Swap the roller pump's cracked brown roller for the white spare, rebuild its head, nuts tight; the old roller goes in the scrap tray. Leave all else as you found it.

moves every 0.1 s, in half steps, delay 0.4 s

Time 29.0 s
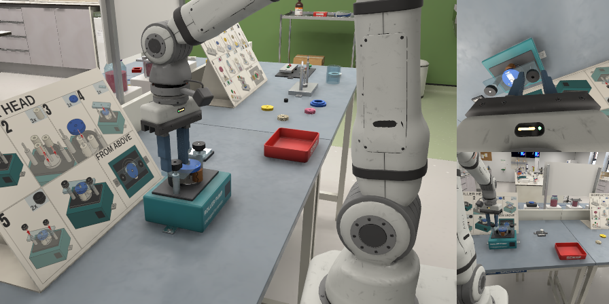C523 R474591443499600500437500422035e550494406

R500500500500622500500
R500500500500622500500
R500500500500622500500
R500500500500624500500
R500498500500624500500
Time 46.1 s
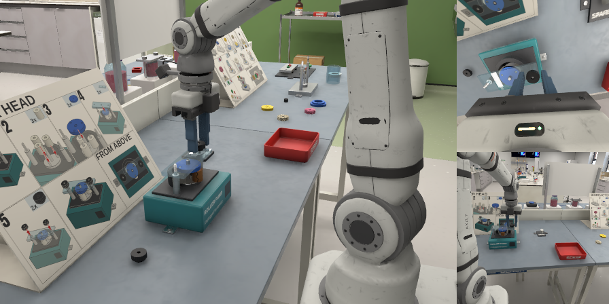C523 R483592469500600500567500574034e547495413

R500500500501622502500
R502500499500622500500
R500500500500624500500
R500500500500624500500
R500500500500622500500
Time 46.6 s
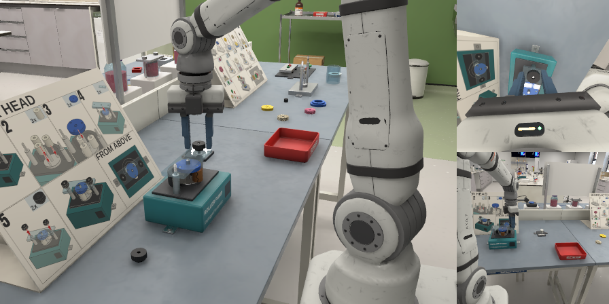C523 R483592469500600500596500472034e547495413

R500500500502622499500
R500500500502622499500
R500500500501614502465
R500500500501574502500
hold
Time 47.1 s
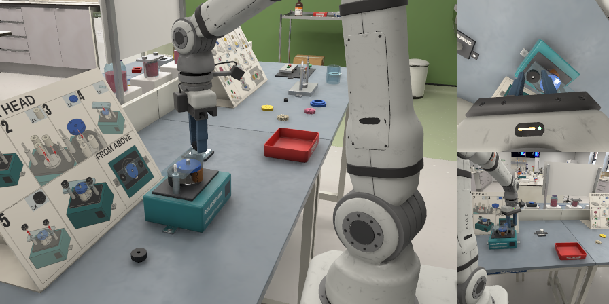C523 R483592469500600499528499404034e547495413

R501498502500504500500
R501498502500492500500
R501498502500450500500
R501498502500404500500
R501498502500382500500
